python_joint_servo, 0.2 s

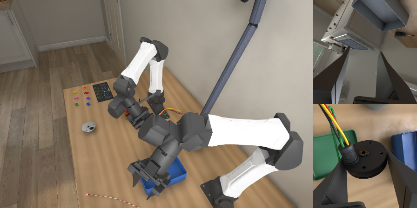R joints 33 -2 119 70 56 26, 158 -104 112, -39 41 -82, 1 90 44, 72. L joints 25 -23 110 54 119 48, 344 231 220, 71 21 -67, -46 86 -22, 50. Camera 420 505 791, -30 -70 -65, -92 40 0
right.servo_j([0.578, -0.039, 2.083, 1.228, 0.982, 0.450])
right.gripper.move(0.072)
left.servo_j([0.430, -0.403, 1.916, 0.935, 2.083, 0.832])
left.gripper.move(0.050)

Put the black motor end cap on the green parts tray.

right.servo_j([0.586, -0.036, 2.127, 1.253, 1.048, 0.503])
right.gripper.move(0.065)
left.servo_j([0.346, -0.363, 1.894, 0.902, 2.012, 0.699])
